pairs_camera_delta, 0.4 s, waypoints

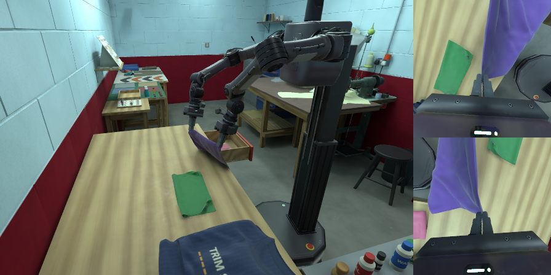R -89 -52 1324, -16 98 13, -78 -5 -62, 3. L 65 36 1134, -33 89 32, 76 4 65, 3. Base. Camera 1463, 0 -91 -42

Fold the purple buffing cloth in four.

R: position x=-32 y=+13 z=-20 rotation rx=+0.1 ry=+0.2 rz=+0.2 grip=+3 | L: position x=-31 y=+13 z=-20 rotation rx=+0.1 ry=+0.1 rz=+0.1 grip=+4 | base forward=+0 left=+0 turn_left=+0.0
